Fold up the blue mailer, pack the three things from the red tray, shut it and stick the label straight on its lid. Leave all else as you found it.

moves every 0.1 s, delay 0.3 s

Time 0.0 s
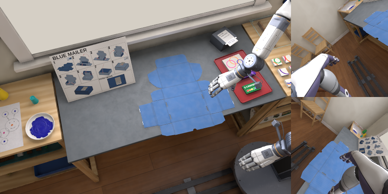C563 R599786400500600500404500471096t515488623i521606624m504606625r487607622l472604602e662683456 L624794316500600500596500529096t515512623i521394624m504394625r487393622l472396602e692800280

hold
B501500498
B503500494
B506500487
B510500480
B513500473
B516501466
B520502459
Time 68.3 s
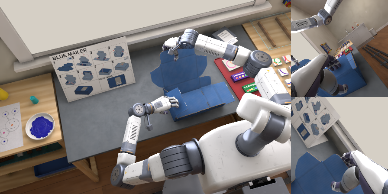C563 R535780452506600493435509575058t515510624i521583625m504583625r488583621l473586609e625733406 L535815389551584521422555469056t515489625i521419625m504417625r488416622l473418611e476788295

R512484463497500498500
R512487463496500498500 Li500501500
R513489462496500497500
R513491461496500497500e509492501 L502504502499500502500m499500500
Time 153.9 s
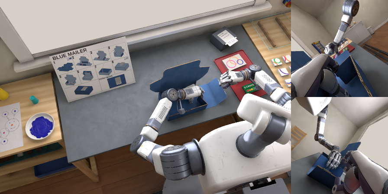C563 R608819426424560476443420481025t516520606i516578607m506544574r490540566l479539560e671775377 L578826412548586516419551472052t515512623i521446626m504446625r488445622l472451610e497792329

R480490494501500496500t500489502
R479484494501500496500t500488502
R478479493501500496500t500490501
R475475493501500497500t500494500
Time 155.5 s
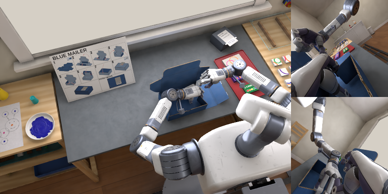C563 R578799415432569477434428478029t516517607i516578607m506544574r490540566l479539560e676773375 L578826412549586516419551472051t516512623i521446626m504446625r488445622l472451610e497792329

R539494515500500499500
R532492513501500498500
R528491511501500498500
R526492510500499497500
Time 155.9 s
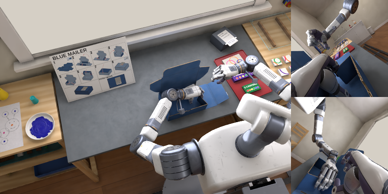C563 R595797421432569477434428478029t516517607i516578607m506544574r490540566l479539560e683768374 L578826412549586516419551472051t515512623i521446626m504446625r488445622l472451610e497792329

R516495507
R506498505500500499500
R500501502
hold
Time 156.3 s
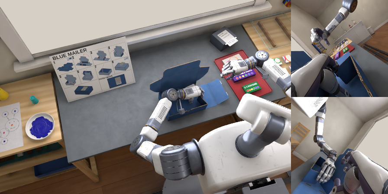C563 R607793425434572478432430477029t516517607i516578607m506544574r490540566l479539560e688764373 L578826412549586516419551472051t515512623i521446626m504446625r488445622l472451610e497792329

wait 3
R500502502
hold
R501502502
hold
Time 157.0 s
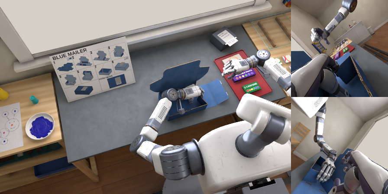C563 R607793425434572478432431477029t516517607i516578607m506544574r490540566l479539560e688763374 L578826412549586516419551472051t515512623i521446626m504446625r488445622l472451610e497792329

hold
R500501502
Rt500500501i500501502m500500501
Rt501496508i500507510m500501512r500499505
Rt503487515i501517517m499511533r499502525l501497513
Rt498477515i502522514m498541547r496527550l499509538
Rt498477509i504516507m498554539r495561549l494541547
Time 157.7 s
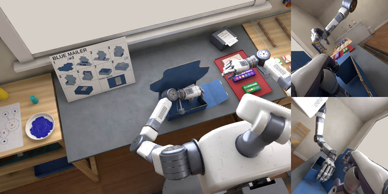C563 R608793425434572478432431477029t516516607i516578609m506544574r490540567l479539560e688763374 L578826412549586516419551472051t515512623i521446626m504446625r488445622l472451610e497792329

Rt498485502i502507501m499545518r497561529l491563530
Ri503505499m500525502r501537507l494552507
Rt500497499m500514499r502515498l499526495
Rr501508499l501511495
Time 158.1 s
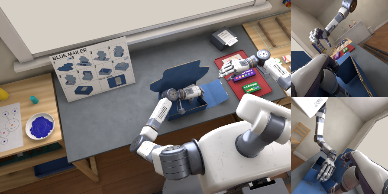C563 R607793425434572478432431477087t515492624i519602625m504587625r486578622l476560606e688763374 L578826412549586516419551472051t515512623i521446626m504446625r488445622l472451610e497792329

hold
R503503503t500513501i500487501m500489500r500493499l500491504
R514507506499500501500t500517501i500483501r500489500l500490505
R521513508499500502500t500516501i500485501m500488500r500489499l500490504
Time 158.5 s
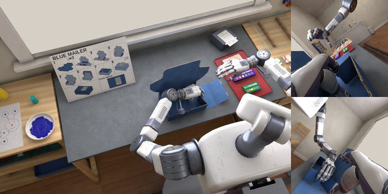C563 R607793425434572478432431477096t515488623i521606624m504606625r488605622l473600604e688763374 L578826412549586516419551472051t515512623i521446626m504446625r488445622l472451610e497792329

R518522507499500503500t500512500i500488500m500488500r500489500l500495501
R510531505499500503500i500494500m500488500r500488500l500496500e489508503
R505537503499500502500i500495500m500495500r500495500
R504538503499500502500i500499500r500495500l499500499
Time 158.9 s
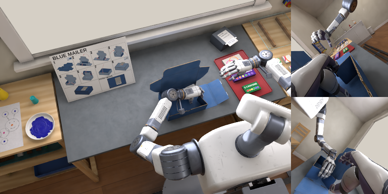C563 R613796427433571478433429477072t515505624i521589625m504594625r488595622l473589609e688764374 L578826412549586516419551472051t515512623i521446626m504446625r488445622l472451610e497792329

R503538502t500508500i500496500m500499500l499502498
R502536502499500502500t500501500i500499500m500499500l499503498
R498531502499500502500m500497500
R494527500499499502500
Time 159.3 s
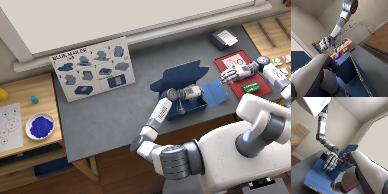C563 R615810428430568477436426479059t515510624i521583625m504586625r488586622l474582611e682768375 L578826412549586516419551472051t515512623i521446626m504446625r488445622l472451610e497792329

R490520498499499502500i500501500
R486515497t500499500
R482511496
R480508495
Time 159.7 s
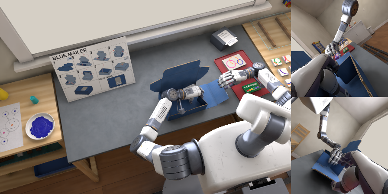C563 R614822427428565476438424479056t515512624i521582625m504583625r488584622l473585609e672773377 L578826412549586516419551472051t516512623i521446626m504446625r488445622l472451610e497792329

R479506494e500504496
R481504495
R486499497
R491492498
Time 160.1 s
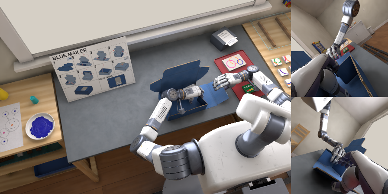C563 R607826425428565475439424479057t515511624i521583625m504583625r488584622l473586609e668776377 L578826412549586516419551472051t515512623i521446626m504446625r488445622l472451610e497792329

R493485499
R493481499
R491478498
R488477497
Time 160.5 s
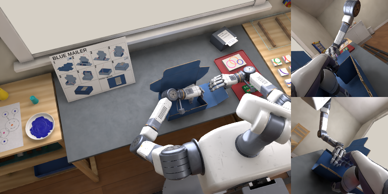C563 R601824423428565475439424479058t515510624i521583625m504583625r488584622l473586609e669777376 L578826412549586516419551472051t516512623i521446626m504446625r488445622l472451610e497792329

R485477497500500500500t500503500
R483478496500500499500e511493498
R480478495501501498500t500504501
R477479494501500498500
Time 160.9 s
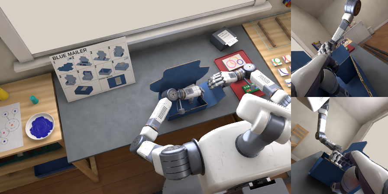C563 R597815422428565476439424479059t515508624i521583625m504583625r488584622l473586609e674776373 L578826412549586516419551472051t515512623i521446626m504446625r488445622l472451610e497792329

R474481493501500498500t500505500
R473483493500500498500
R473486492500500498500
R476490493
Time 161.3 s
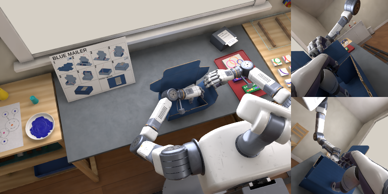C563 R589806419430567477436426478058t515510625i521583625m504583625r488584622l473586609e678773373 L578826412549586516419551472051t515512623i521446626m504446625r488445622l472451610e497792329

R483495496501500499500e498498503
R493497500
R505497504t500501500
R516496507t499500500
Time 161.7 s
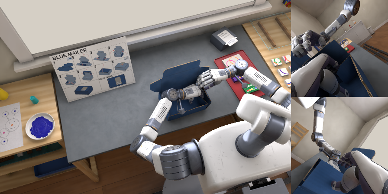C563 R579801415432569477435428478055t515512624i521583625m504583625r488584622l473586609e677773374 L578826412549586516419551472051t515512623i521446626m504446625r488445622l472451610e497792329

R527493510
R535490513t500499500
R540490515500500499500e517485499
R541491516e516484500
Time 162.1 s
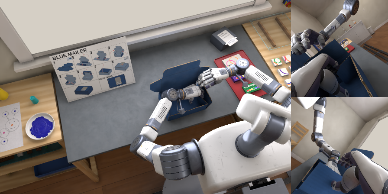C563 R582799417432570477434428477055t515512624i521583625m504583625r488584622l473586609e678772375 L578826412549586516419551472051t515512623i521446626m504446625r488445622l472451610e497792329

R536492515500500498500t500499500
R531491513
R529491512500500498500
R525493510
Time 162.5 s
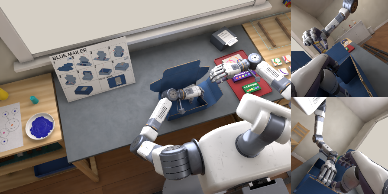C563 R598794422433570478433429477056t515512624i521583625m504583625r488584622l473586609e685766374 L578826412549586516419551472051t515512623i521446626m504446625r488445622l472451610e497792329

R516496507
hold
hold
hold
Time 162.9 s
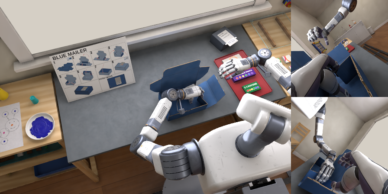C563 R609791426434572478432430477057t515511624i521583625m504583625r488584622l473586609e689762374 L578826412549586516419551472051t515512623i521446626m504446625r488445622l472451610e497792329

Lt500501500i500492501m500492500r500492499l497490502
Li499492501r501492499l495486503
Li499487502m501490501r501486503l495486502
Li499483502m500484504r501484504l497485501
Lt500499500i500483502m500484504r500483503l498484499
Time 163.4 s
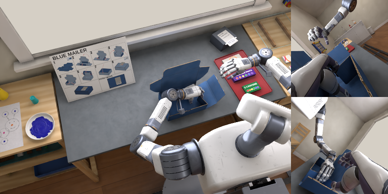C563 R609791426434572478432431477057t515511624i521583625m504583625r488584622l473586609e689762374 L578826412549586516419551472052t516512623i521444626m504445625r488444621l472450611e497792329

Li500483500m500484502r500483502l499484499
Li501483499m500486500r500483500l500484497
Li501483498m500487499r500483499l501484496
Li501483497m500486499r499483498l500486496
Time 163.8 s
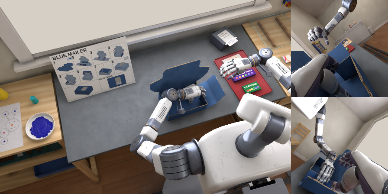C563 R609791426434572478432431477057t515511624i521583625m504583625r488584622l473586609e689762374 L578826412549586516419551472072t516513623i520425629m504427629r489425625l467429613e497792329

Li500487497m500487498r499484497l500493498
Li500491498m500487498l499496499
Li500495498m500488497l499498499
Lr500498499
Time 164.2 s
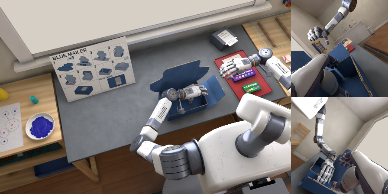C563 R609791426434572478432431477057t515511624i521583625m504583625r488584622l473586609e689762374 L578826412549586516419551472090t516512623i521404627m504410628r488404624l467409609e497792329

L500503498501501498500t499482502i500511501m500509499r500511499l506506501
L497491497500501499500i500510500l506506501
R504507500500501499500 L490484496499500503500m500512500r500511500l505506501
R511517497501501498500 L479486493497500510500t500490500i500507499m500512500r500512500l501496499
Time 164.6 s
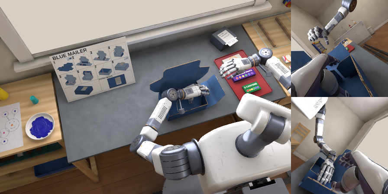C563 R609791426434572478432431477057t515511624i521583625m504583625r488584622l473586609e689762374 L578826412549586516419551472096t516512623i521398625m504395626r487394622l467407608e497792329

R520529493501502496500 L471494488495500515500t500496500i500509500m500511500r500512500
R526539491501503495500e510501488 L469498488494500516500t500495500i500505500m500505500r500505500
R526544492502503495500e508502488 L468501488494500517500t500500499i500501500m500499500r500504500l499497499
R520545494502502496500e502506492 L469502489494500518500t500490499i500504500m500500499
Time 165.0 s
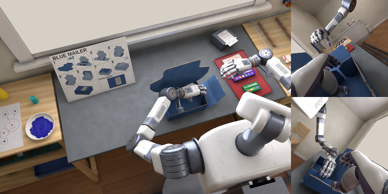C563 R611794426435573479431431477057t515511624i521583625m504583625r488584622l473586609e690762372 L574822411543589514415545471070t515494625i521409625m504409625r488408622l474416611e491789329

R511539495501501496500 L468503488494500518500t501477497i500512500m500505499l499500500
R503530497 L468504489493500518500t503463492i500521499m500510499l499500500
R499519499 L474512491495500514500t500507501i500501500m500501501l500502500
R499509500 L485526495497500509500
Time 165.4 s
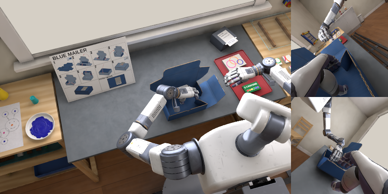C563 R621810423439577483426436478057t515511624i521583625m504583625r488584622l473586609e692764368 L560822405521598507408522468062t515489624i521411625m504414625r488416621l473411609e481783330

R497506499 L494534496l500501500
R491508497 L499529499l499498499
R483508494 L500519500
R475504492
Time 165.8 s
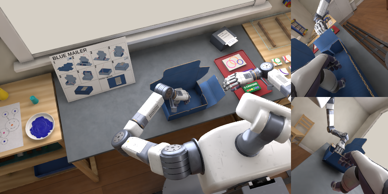C563 R622819422440578483425438479057t515511624i521583625m504583625r488584622l473586609e690767368 L549828402501600500405501467044t516479624i521420625m504418625r488417621l474416611e477780331

R472498492 L498511499t499500500
R473492493
R475488493e503497499 Lt498499500
R477487493 Lm499498500
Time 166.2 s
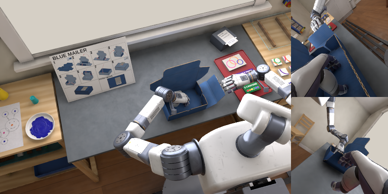C563 R616821420440578483425438478057t515511624i521583625m504583625r488584622l473586609e688769368 L549833402500600501405500467057t516490625i521417625m504418625r488417621l474418611e479781330

R477487494500501499500 Li501500500
R477489494
R476491494501500498500 Li501500500
R477493494501500498500 Lt497499500
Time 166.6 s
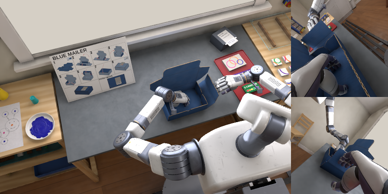C563 R606817416440579483424438479056t515511624i521583625m504583625r488584622l473586609e689769367 L549833402500600500405500467057t516490624i521417625m504418625r488417621l474418611e479781330

R476495494501500497500 L498511499499501500500m500499501
R475498493
R476502494500500498500i501502500e494501506
R482505495500500498500e495501505 Lt496499500
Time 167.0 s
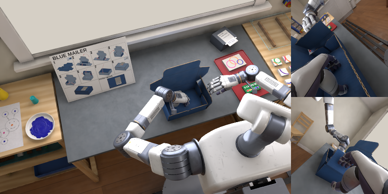C563 R596813413443580484423440478056t515511624i521582625m504583625r488584622l473586609e688769368 L549833402500600500406500467058t516490624i521417625m504417625r488417621l474418611e479781330

R488507498501500497500i501502500
R491507498
R494506499500500498500i500503500 Lt495498500i501500501m500498501
R497504500
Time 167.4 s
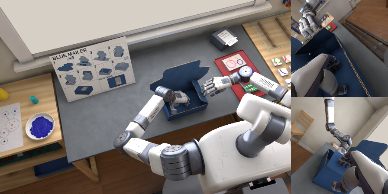C563 R588813410445582485421443478056t515511624i521582625m504583625r488584622l473586609e686769370 L549833402500600500405500467058t516490624i521417625m504417625r488417621l474417611e479781330

Ri499501500
Ri500499500
Lt494498500m500498501
R499502501t500505500i500495500m500496501r500495500l500494500
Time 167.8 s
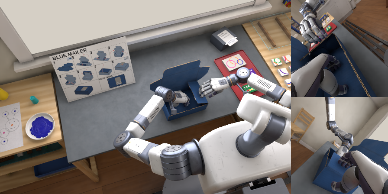C563 R586815409447584485419445478057t515511624i521584625m504582625r488584622l473586609e685770370 L549833402500600500405500467057t516490624i521417626m504417625r488417621l474417611e479781330

R497504500500499500500i500495500
R495506499500498499500i500495500m500495500r500495500l500494500
R495507498501499497500t500504500i500495500m500495500r500495500l500494500
R495507496502500495500t500504500i500495500m501495500r500495500l500494500 Lt494498499
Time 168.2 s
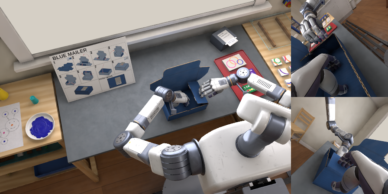C563 R585815409447583485420445478053t515513624i521582625m504581625r488581622l473582609e685770370 L549833402501600500406501467057t516489625i521417626m504417625r488417621l474417611e479781330

R495508495504501492500t500504500i500495500m501495500r500495500l500494500 Lt493498499
R494510494506502488500t500504500i500495500m501495500r500495500l500494500
R495513495509503486500t500504500i500496500m500501500r500495500l500495500 Li500500499
R495516496511503485500t500504500i500501500m500502500r500495500l500495500 Lt497499500
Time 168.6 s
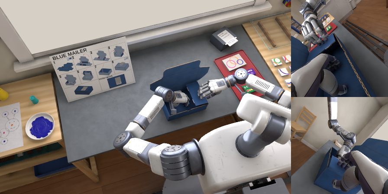C563 R584817408450586487418449476043t515518624i521575625m504577625r488575622l472575609e684770370 L549833402501600500406501467057t515489624i521417626m504417625r488417621l474417611e479781330

R497518498512503485500t500504500r500495500l500495500 Lt498499500
R497519499512502485500t500504500r500499500l500495500 Lt499499500
R499520500511502485500t501507499i500496500m500498500l500504500 Lt500499501
R499519501511502486500e494495510 Li500500501
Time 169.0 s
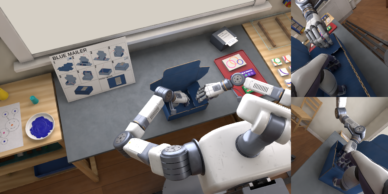C563 R582822406468595500409469474038t515522624i521574625m504576625r488570622l472568609e686767372 L549833402501600500405501467056t512489624i521417625m504417625r488417621l473417611e479781330

R500514502509501489500t501507499i500495500m500497500r500498499l500505500 Lt501500501
R501508502506501493500t500506498i500495499m500497499l501500500 Lt501500501
R503505502t500507499i500494499m500497500l500498500 Lt502500501
R504504503t500507498i499493499m500497500
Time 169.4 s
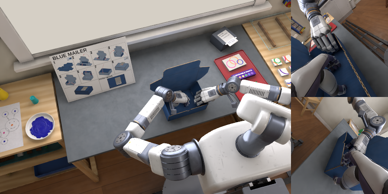C563 R583829406487598516404491473031t515527624i521572625m504575625r488570622l472570609e684765376 L549833402500600500405500468056t512488624i521417625m504417625r488417621l473417611e479781330

R504503503499500501500t500507499r500498500 Lt503501500m501498501
R503502503t501508498i500491498m500497499l500499500
R502501503499501502500t501508498i500490498m500496499r500497499 Lt503502500
R502500503499501502500t501509498i500489498m500495499r500496499l500498500 Lt504502500m500498501l499497499
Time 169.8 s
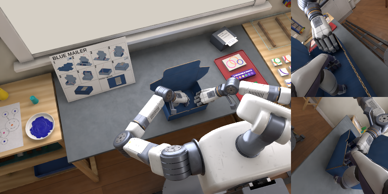C563 R583830406491598520404496474025t515531623i521571625m504572625r487569621l472569609e684764377 L549833402500600500405500468056t512488625i521417626m504417625r488417621l473417611e479781331

Rt501510497 Li499500499
Rt501512497i499488497
Rt502513497i499487497m500495499r501496499l500499500 Lt504502500
Rt502514496 Lt505502500
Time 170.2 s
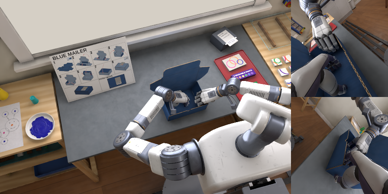C563 R583830406488598519404493474023t515532623i521570625m504570625r487569621l472568609e684764376 L549833402500600500405501468056t513488624i522417626m505417625r488417621l473417611e479781330

Rt502515495i500486496m500494498r501495499l500499500 Lt505502501i500500501
Rt502516495i500485496m500493498l501498500 Lm499498502
R500500502t502517494
Rt502517494i500496500m500495501 Lt506502501
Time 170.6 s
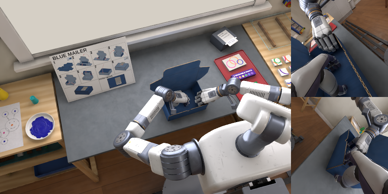C563 R584830406488598519404493474020t515534623i521568625m504569625r488568621l472567609e685764376 L549833402500600501405501468057t514489624i521417625m505417625r488417621l473417611e479781331

Ri500486496m500487496r500496499l500499500 Lm498497501
Ri500484495m501485493 Lt506502500i501499500
hold
Lt507502500m499497501
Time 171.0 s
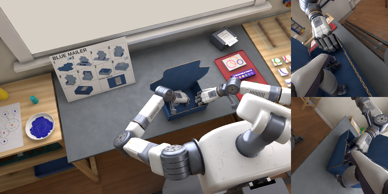C563 R584830406488598519404493474017t515535623i522567626m504568626r488567621l473565609e685764376 L549833402500600501405501468056t514489625i521418626m505418626r488417621l473417611e479781331

R500500501t502518494i498488496m500490495r500499500
Rt502518493
Li500499499
hold
